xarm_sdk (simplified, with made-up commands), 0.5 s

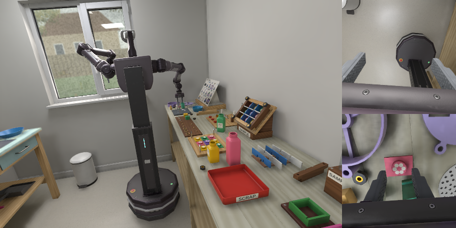R 543 -443 50, 0 0 -100, -5 -100 0, 41. L 443 256 406, 0 0 -100, 0 -100 0, 110. Base. Camera -1469 -110 552, 95 -10 -30, -13 -99 -10
right.set_servo_cartesian([542.7, -443.0, 50.4, 180.0, 0.1, -3.0])
right.set_gripper_position(320)
left.set_servo_cartesian([443.3, 255.9, 405.8, -179.9, 0.1, 0.0])
left.set_gripper_position(850)
base.move(0.0, 0.0, 0.0)

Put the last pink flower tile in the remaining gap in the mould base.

right.set_servo_cartesian([542.1, -443.6, 19.1, 180.0, 0.2, -2.9])
left.set_servo_cartesian([443.0, 255.8, 406.0, -180.0, 0.1, 0.0])
base.move(-0.1, 0.0, 0.0)
